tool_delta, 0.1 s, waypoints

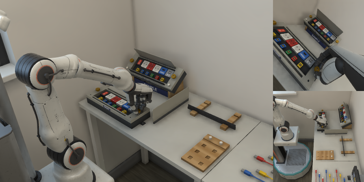R -59 854 1233, 1 100 2, 52 -2 85, 15, tips 17 47 176, 34 83 178, 8 84 177, -15 61 79, -31 60 72. Base. Camera 929, -4 52 85, 100 8 0

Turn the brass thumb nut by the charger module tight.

R500500500500500482504t500498499i500503499m500502500r500501500l501499501 B500500500
